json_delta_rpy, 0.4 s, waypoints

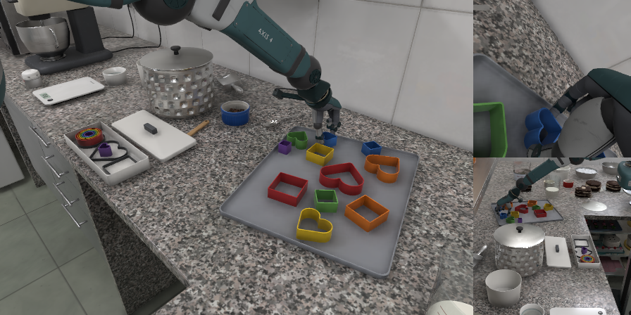R 807 23 30, 4 -15 -99, 97 22 0, 23, tips 16 20 124, 16 74 125, 6 44 69. Base. Camera 190 -519 498, 43 71 -56, 84 -53 -3

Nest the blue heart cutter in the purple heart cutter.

{"arm": {"position": {"x": -15.2, "y": 8.7, "z": 46.4}, "rotation": {"roll": 6.0, "pitch": 4.6, "yaw": -8.7}, "grip": 0.09, "thumb": {"thumb_x": 0.1, "thumb_y": 3.4, "thumb_z": -0.4}, "index": {"index_x": 0.2, "index_y": -3.0, "index_z": -0.4}, "middle": {"middle_x": 0.0, "middle_y": 0.0, "middle_z": -0.1}}}
